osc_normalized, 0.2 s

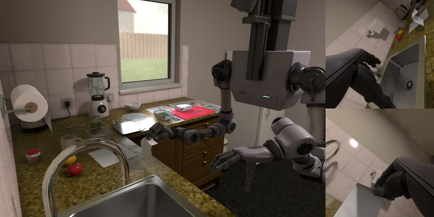R 485 -281 146, 95 -1 -32, 32 0 95, 0, tips 15 39 125, 21 51 126, 5 49 126, -11 40 62, -27 38 57. L 498 194 184, 51 -12 -85, -53 74 -42, 96, tips 15 12 123, 26 -105 124, 5 -106 125, -16 -106 122, -40 -102 103. Base. Camera 1010 537 570, -57 -78 -27, -81 59 0

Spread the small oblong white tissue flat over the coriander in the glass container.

[0.124, -0.004, 0.196, 0.005, -0.103, 0.002, 1.00, 0.000, 0.000, 0.000, 0.000, 0.000, 0.000, 0.000, 0.000, 0.000, 0.000, 0.000, 0.000, 0.000, 0.000, 0.000, 0.000, 0.000, 0.000, 0.000, 0.000, 0.000, -1.00, 0.000, 0.000, 0.000, 0.000, 0.000, 0.000, 0.000, 0.000, 0.000, 0.000, 0.000, 0.000, 0.000, 0.000, 0.000, 0.000, 0.000, 0.000]
